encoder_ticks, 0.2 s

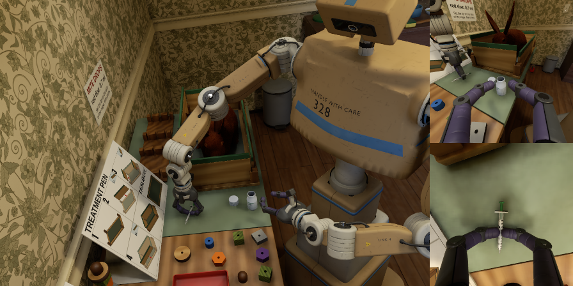R joints 74 18 -109 35 -63 10 -13, 482 -332 0, 0 0 -100, -58 82 0, 1, tips 0 -10 130, 0 7 131. L joints 33 14 -53 82 -53 10 112, 304 -93 140, -14 -96 -26, -99 14 0, 24, tips 0 20 146, 0 -20 146. Torso joints 568. Base. Camera 850 468 984, -44 -66 -61, -78 62 -12
2889,2256,810,2446,1337,2157,1895,1,0,-10,130,0,7,131,2421,2210,1449,2980,1443,2165,3320,24,0,20,146,0,-20,146,568,0,0,2048

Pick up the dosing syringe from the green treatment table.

2890,2260,813,2454,1335,2152,1897,0,0,-9,129,0,6,130,2421,2210,1449,2980,1443,2165,3320,24,0,21,146,0,-20,147,568,0,0,2048
